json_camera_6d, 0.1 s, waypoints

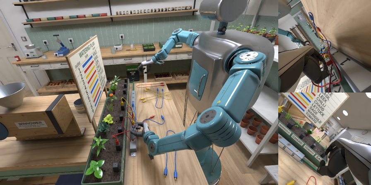R 30 -166 1141, -30 81 51, -95 -23 -19, 12, tips 17 28 106, 18 66 108, 6 44 74. L -44 205 768, -89 1 46, -39 51 -76, 0, tips 17 -38 106, 19 -54 109, 7 -45 63. Base. Camera 652, -7 -84 -54
{"right": {"position": [0.030, -0.166, 1.141], "rotation": [0.036, 0.540, -0.841, -0.954, -0.233, -0.191], "gripper": 0.012, "thumb": [0.017, 0.028, 0.106], "index": [0.018, 0.066, 0.108], "middle": [0.006, 0.044, 0.074]}, "left": {"position": [-0.044, 0.205, 0.768], "rotation": [0.248, 0.857, 0.451, -0.391, 0.514, -0.763], "gripper": 0.000, "thumb": [0.017, -0.038, 0.106], "index": [0.019, -0.054, 0.109], "middle": [0.007, -0.045, 0.063]}, "base": [0.000, 0.000, 0.000]}

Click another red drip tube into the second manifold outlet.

{"right": {"position": [0.030, -0.167, 1.141], "rotation": [0.034, 0.535, -0.844, -0.957, -0.226, -0.182], "gripper": 0.012, "thumb": [0.017, 0.027, 0.107], "index": [0.018, 0.066, 0.108], "middle": [0.006, 0.044, 0.074]}, "left": {"position": [-0.046, 0.205, 0.768], "rotation": [0.261, 0.857, 0.444, -0.391, 0.514, -0.764], "gripper": 0.000, "thumb": [0.020, -0.056, 0.094], "index": [0.023, -0.035, 0.095], "middle": [0.007, -0.045, 0.063]}, "base": [0.000, 0.000, 0.000]}
